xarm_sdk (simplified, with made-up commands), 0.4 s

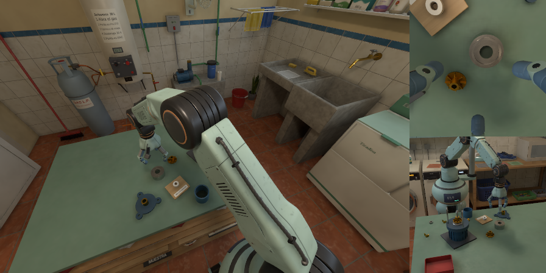R 552 250 977, 0 0 -100, 66 75 0, 86, tips 0 -51 146, 44 26 146, -44 26 146. Base. Camera 44 182 1573, 66 -25 -71, -35 -94 0
arm.set_servo_cartesian([551.9, 250.3, 977.4, 179.9, 0.0, 138.7])
arm.set_gripper_position(514)
arm.move_thumb(0.0, -50.8, 146.4)
arm.move_index(44.2, 25.9, 146.2)
arm.move_middle(-43.8, 25.7, 146.3)
base.move(0.0, 0.0, 0.0)

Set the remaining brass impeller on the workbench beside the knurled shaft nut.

arm.set_servo_cartesian([564.3, 172.2, 1060.1, 180.2, -0.1, 138.7])
arm.set_gripper_position(516)
arm.move_thumb(0.0, -50.6, 146.3)
arm.move_index(44.5, 26.0, 146.2)
arm.move_middle(-44.6, 26.1, 146.3)
